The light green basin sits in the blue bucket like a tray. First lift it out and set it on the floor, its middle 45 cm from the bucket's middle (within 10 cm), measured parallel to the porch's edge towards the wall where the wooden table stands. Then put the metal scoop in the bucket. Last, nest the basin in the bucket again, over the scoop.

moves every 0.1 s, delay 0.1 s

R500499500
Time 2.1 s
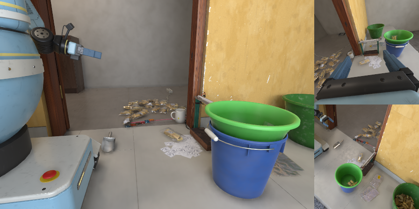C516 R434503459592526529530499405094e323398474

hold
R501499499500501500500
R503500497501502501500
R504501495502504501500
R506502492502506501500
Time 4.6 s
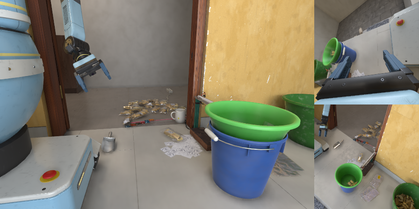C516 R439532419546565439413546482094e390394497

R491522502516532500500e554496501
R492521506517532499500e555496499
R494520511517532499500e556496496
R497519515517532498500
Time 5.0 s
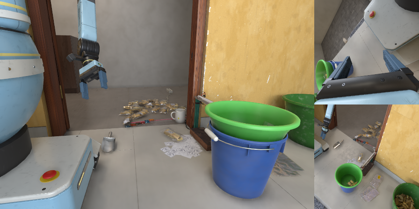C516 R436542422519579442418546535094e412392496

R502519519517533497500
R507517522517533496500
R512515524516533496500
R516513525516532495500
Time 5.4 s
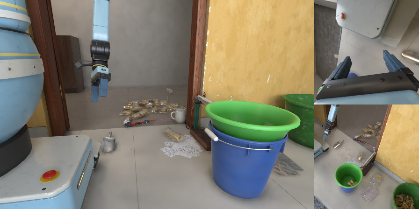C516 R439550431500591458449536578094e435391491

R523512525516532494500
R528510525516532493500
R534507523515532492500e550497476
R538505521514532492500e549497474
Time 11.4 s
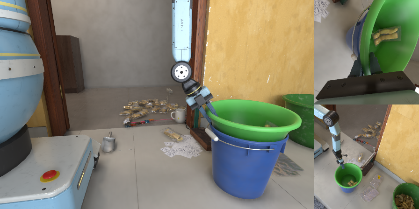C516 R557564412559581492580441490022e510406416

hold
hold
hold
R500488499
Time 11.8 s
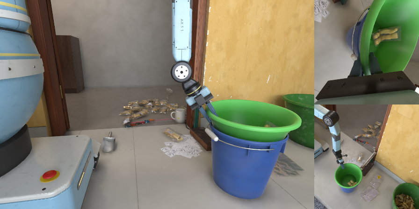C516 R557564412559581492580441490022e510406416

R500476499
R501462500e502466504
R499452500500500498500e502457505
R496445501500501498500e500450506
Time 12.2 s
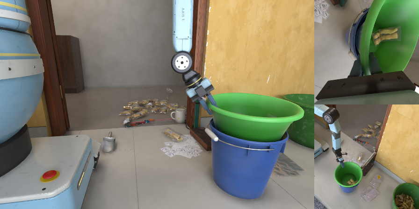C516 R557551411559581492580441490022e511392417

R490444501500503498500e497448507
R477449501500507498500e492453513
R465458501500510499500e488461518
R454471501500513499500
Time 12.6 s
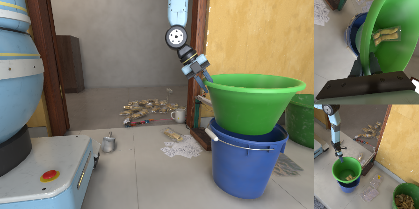C516 R548530412558580486578440482022e509372422

R447482502500514499500
R443492502500515499500
R442496502500515499500
R441499501499516499500e487506524
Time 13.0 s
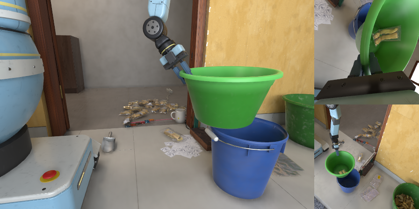C516 R525526413554580474572440464022e504368430

R441499501499516499500e487508524
R441500502500515499500e488510521
R441502502500515499500
R441507502500515500500
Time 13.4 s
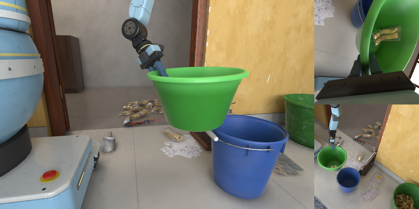C516 R500526415546580462561440448022e499371439

R442513502499515500500
R446520502499514499500
R450528502499513499500
R458537501500511499500
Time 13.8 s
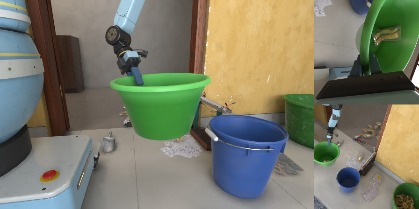C516 R477535416537580452548440437022e496385445

R466543501500509500500
R477549501499506500500
R486552500499503499500
R493554500
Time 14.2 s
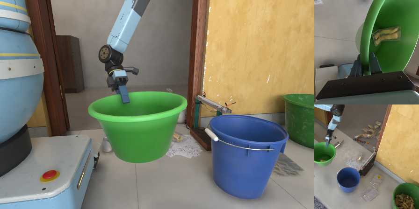C516 R466556417531580449542440432022e493407447

R498554500
R500553500
R500553500
R500551500
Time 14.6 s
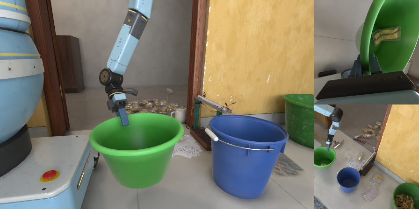C516 R466581417532580449542440432022e487429445

R500547500
R500536500
R500525500
R500517500
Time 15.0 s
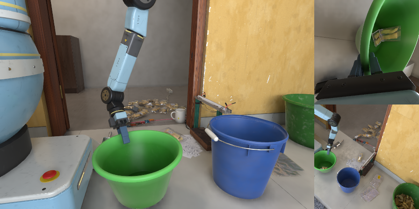C516 R466598417532580449542440432022e481444442

R500513500499501499538
R500506500
hold
R500499500
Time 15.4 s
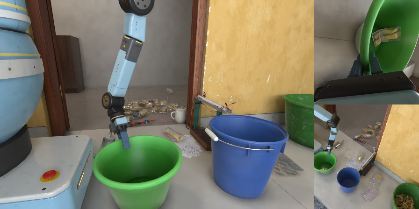C516 R466602417531580449541440432032e479448441

hold
hold
hold
hold
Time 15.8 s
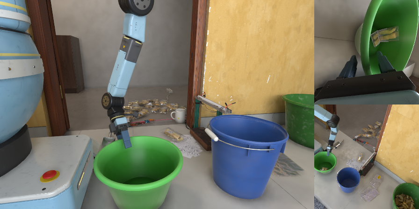C516 R466602417532580448541439432060e479448441

R499498501
R497493504
R495486508
R492478513
R489472516
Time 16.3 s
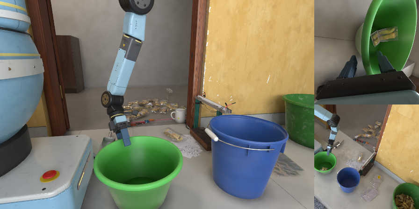C516 R465598420532580448541439432060e479444444

R488470518
R488472517
R491478513
R494485509
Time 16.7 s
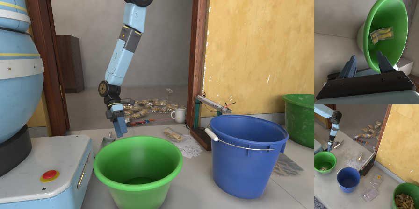C516 R460586427532580449541440432060e480435449

R496492504
hold
hold
hold
hold
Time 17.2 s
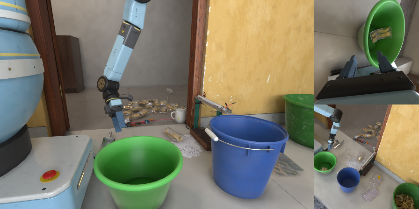C516 R459584429532580448541439432060e480434450

R504505496
R507513491
R510521485
R512525482500499500500
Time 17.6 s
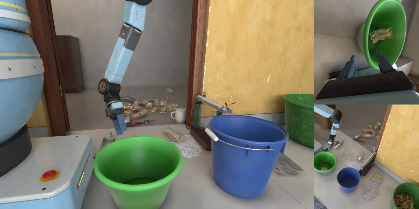C516 R461589425532579448541439432060e480438447

R512525483
R510522485
R508518488
R506513491
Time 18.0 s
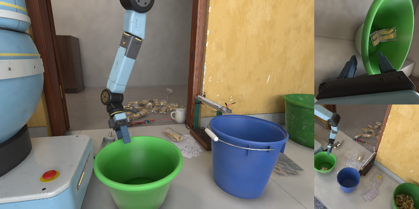C516 R466600418532579448542439432060e479447442

R503506496
hold
R500499500
R500499500500500500460
R500499500500500500460
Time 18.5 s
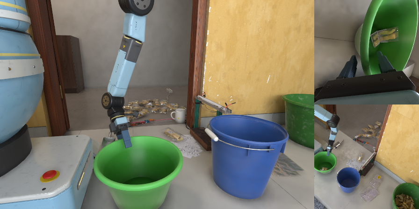C516 R466602417532579448542439432060e479448441

R500498500500500500460
R500498500500500500460
R500499500500500500460
R500499500500500500461
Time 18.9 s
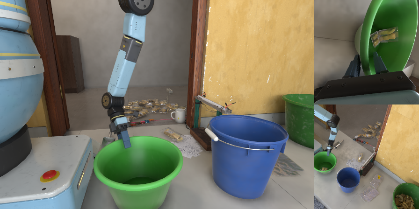C516 R466601417532579448542439432030e479448441

hold
hold
R500497500
R500489500
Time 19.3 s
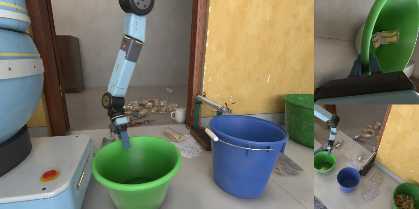C516 R466601417532580449542440432022e479448441

R499480502
R497470510499496500500
R494464520499491499500
R490469530499486499500
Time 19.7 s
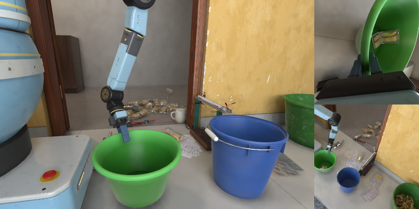C516 R465591422535580452546441434022e481438446

R487479537499483499500
R486486539499482499500
R486489539499482499500
R485492538499482499500
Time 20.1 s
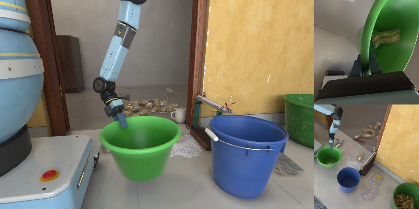C516 R460584438547580463562440449022e471433460

R484495536499482499500
R484497535499482499500
R484497534499482499500
R483498534499482499500
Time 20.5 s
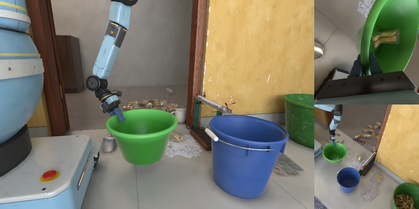C516 R454583454555580477574440469022e459431469

R483500533499482499500
R484501532500482499500
R485502532500482499500
R486502531500482499500
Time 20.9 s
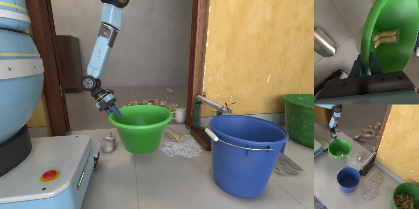C516 R448585468559580493580441490022e448432476

R486502531500482499500
R488502531500482498500e471502511
R489502531500482498500
R490502528500484498500
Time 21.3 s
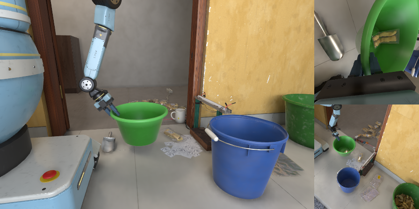C516 R443587482559580510579441513022e437432481

R491502525500486499500
R493501519500489499500
R496500513501493498500
R499498506501497498500
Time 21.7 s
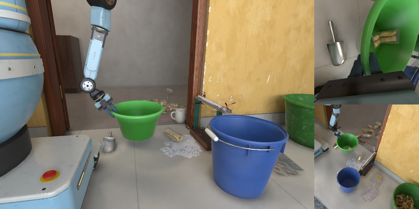C516 R440588490556580519576440526022e433432482

hold
R500498500
R500498500500500498500
R500498500
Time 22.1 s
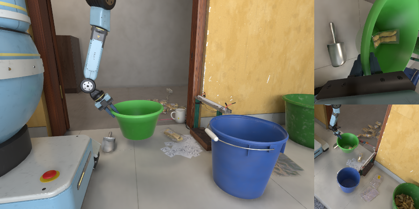C516 R440588491556580520576440527022e432432482

R500498500501500498500
hold
hold
R491498502500497499500
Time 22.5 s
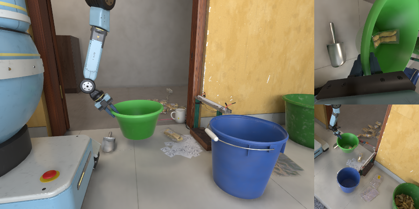C516 R440588491557580520575440527022e432433482

R481498506500494498500
R468497510501490498500
R458497513501487499500e469501507
R451498515500485499500e463500507
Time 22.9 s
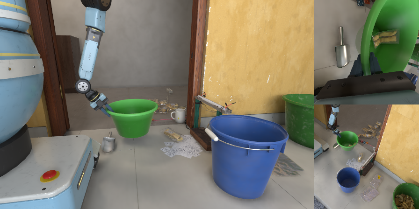C516 R427588495554580528571440537022e423433485

R448498517500485499500e460501507
R446498518501484499500e460501505
R447498519501483499500e462501503
R452501519501484499500e465503501
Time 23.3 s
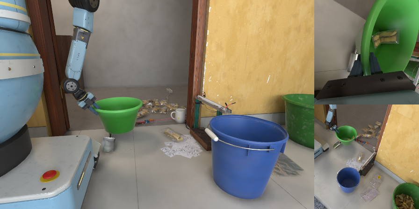C516 R405588504545580540559440554022e407434488

R459505517501487499500e469507499
R475513511500492499500e479514495
R490518505500497498500e488518492
R497516504498500497500e490516493
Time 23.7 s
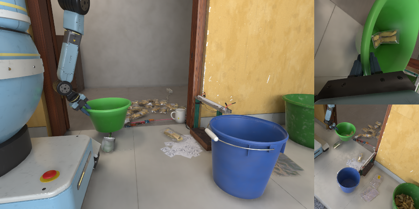C516 R394594509540580545551440562022e398439486

R497511506496500497500e489509496
R497506508496500496500e489505497
R497505506496500498538e490504497
R498503504498500500500e495502499
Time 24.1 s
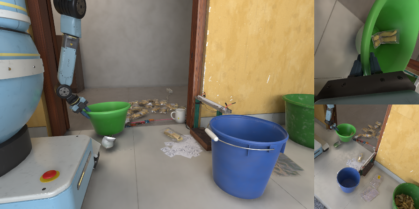C516 R392598512543582538549443566022e393441485

Re499502499
hold
hold
hold
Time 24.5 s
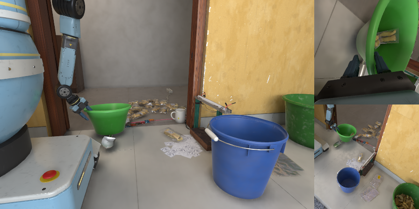C516 R392598512543582538549444566054e393442485

hold
hold
hold
hold
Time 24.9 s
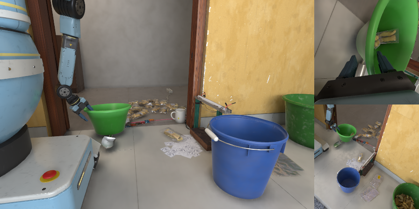C516 R392598512543582538549444566060e393442485

hold
hold
hold
R496491496
R491482492
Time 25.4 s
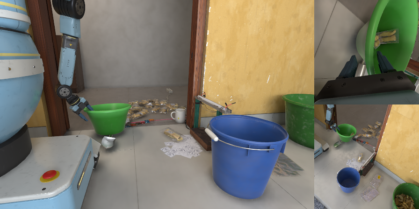C516 R392597511543582538549444566060e393441485

R488470488499499499500
R488463483498497499500
R496460484495492498500
R507464486492488497470
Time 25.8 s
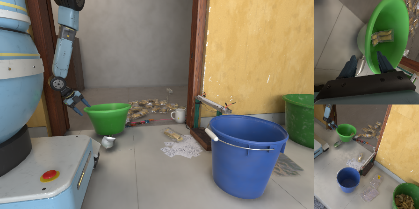C516 R387583505541583538545445571060e392427491

R513475488492485497500
R513487490492483497500
R513494491492482497500
R512497492493482497500e496491502
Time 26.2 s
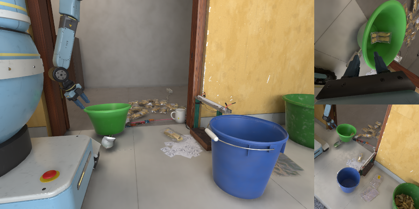C516 R393576501535586537523453585034e394417494

R512499491493483497500
R511499492493483498500
R512499492493483498500
R512499491493482498500
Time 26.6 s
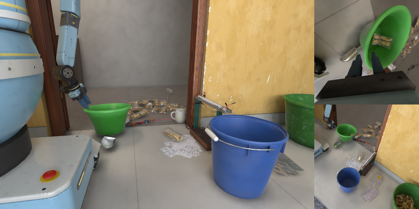C516 R397576497528589537499462593030e393415494

R512499491493482497500
R511500491493482497500
R511500492493482498500
R512499491493483498500e499497501
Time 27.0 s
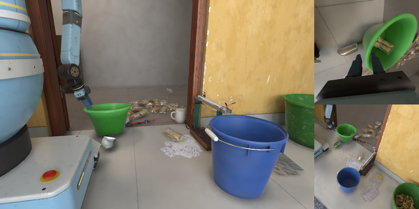C516 R402576493522591534472472592030e394413495

R512499491493483498500
R511499491493482498500
R512500491493482498500
R512499491493483497500
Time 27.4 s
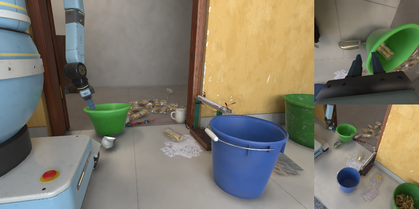C516 R407576489516594529448483584030e394412495

R512499491493483497500
R511499491493482498500
R512500491493482498500
R512500491493482498500
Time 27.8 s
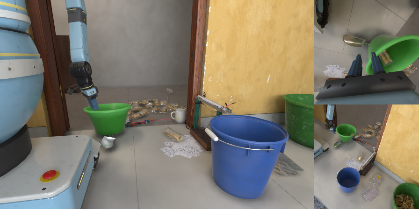C516 R412577485512597523427493568030e395411495

R512501491493482498500e497502500
R512502491493483498500e496503499
R510504491494483498500e498505499
R511506492494482498500
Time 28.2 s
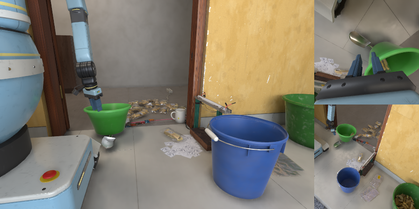C516 R417578481509598516412500548030e394413495

R510509493494482498500
R509513495494482498500
R506522496494482499500
R503530499495482501500
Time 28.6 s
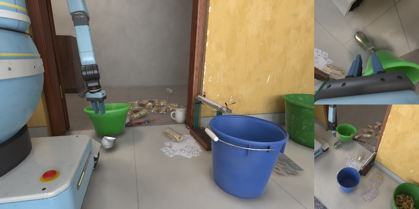C516 R420585479508599510403505522030e395419493

R501539500496481501500
R500544503496481502500
R498544503496483502500
R499539503497485502500
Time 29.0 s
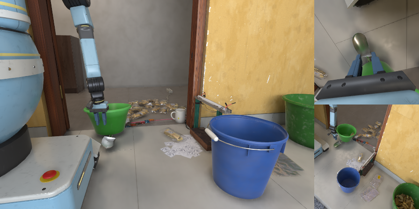C516 R421603479503600505400503494030e402435488

R499529502498488501500
R500519501499492501500
R500509500
hold
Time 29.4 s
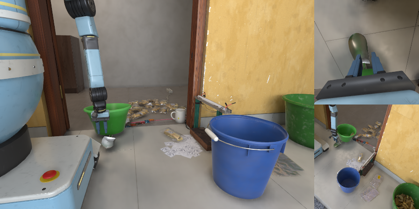C516 R421613480501600503402501482030e408443483

hold
hold
R500507500
R500515501
R500519500
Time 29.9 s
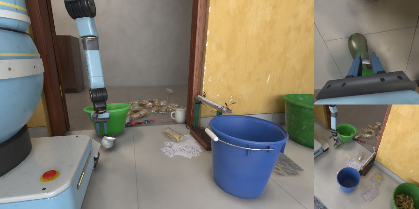C516 R421615480501600503402501482030e409447481

R500519501
R501517500501500499500e510518488
R500512500e517512490
R500506500500500500500
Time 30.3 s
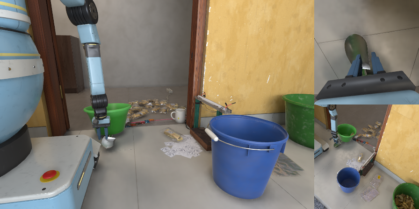C516 R421623480501600503402502482030e414454476

hold
hold
R500498499500500500470
hold
R500499500
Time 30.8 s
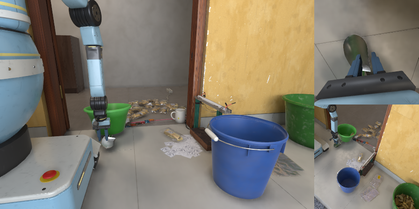C516 R421624480501600503402502482030e416454475

hold
hold
hold
hold
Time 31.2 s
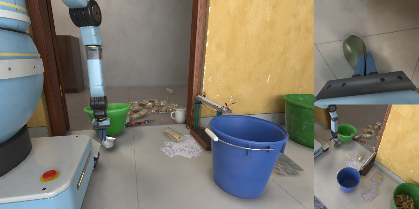C516 R421624480501600503402502482002e416454475

hold
hold
hold
R504499500
R508499500
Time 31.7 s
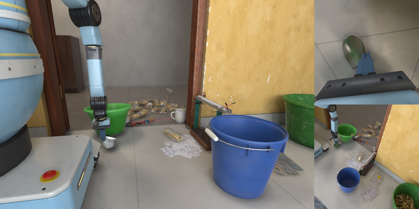C516 R421624480501600503402502482001e416454475

R511499500
R512499500
R512499500
R511499499
